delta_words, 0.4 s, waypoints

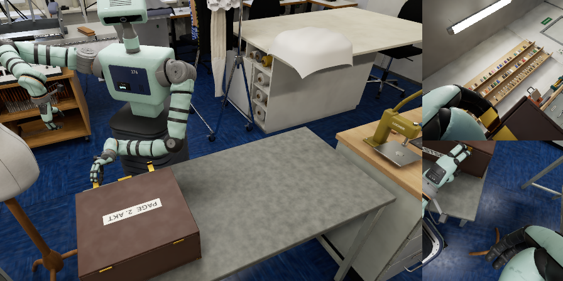R -645 611 952, 11 79 61, -14 62 -77, 34, tips 12 16 104, 18 63 105, 3 63 105. L -474 784 766, 0 55 -83, 0 83 55, 51, tips 13 -8 104, 18 -72 105, 3 -70 105. Base. Camera 935, -1 61 80, 100 2 0

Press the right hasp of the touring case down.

R right 0 open 1t500500500 L left 1 down 11 away 1 tipaway 0 close 1t500500500i500501500 B500500500
